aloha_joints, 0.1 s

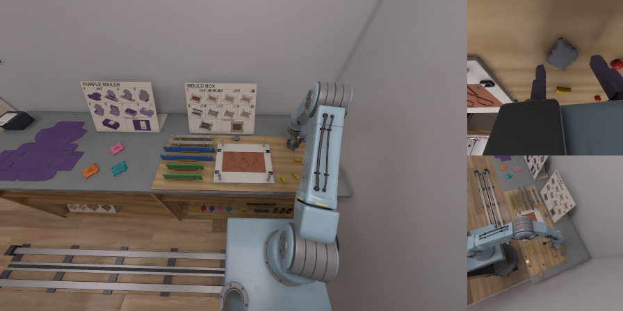R joints 11 55 -2 88 -8 43 -35, 626 -126 48, 0 0 -100, 16 -99 0, 63. Torso joints 524. Base. Head 1 54. Camera 14 186 742, 59 1 -80, 2 -100 0
[0.197, 0.962, -0.037, 1.536, -0.143, 0.751, -0.614, 0.87, 0.524, 0.000, 0.000, 0.000, 0.023, 0.934]

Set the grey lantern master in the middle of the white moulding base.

[0.197, 0.966, -0.037, 1.539, -0.141, 0.743, -0.612, 0.87, 0.524, 0.000, 0.000, 0.000, 0.022, 0.934]
